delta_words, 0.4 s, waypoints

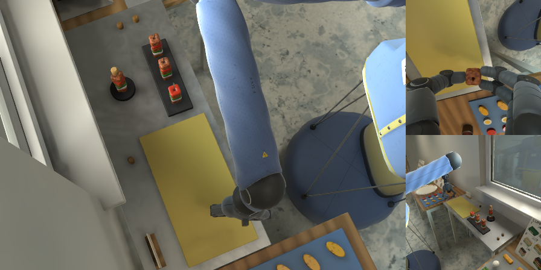R 103 1252 142, -1 100 -1, 100 1 3, 24, tips 0 -25 158, 15 22 160, -15 22 160. Base. Camera 1342, 0 96 28, 100 0 0

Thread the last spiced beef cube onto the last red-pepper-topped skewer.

R left 42 up 46 away 81 tipaway 1 ccw 5 close 15t500504499i500497499m500497499 B500500500
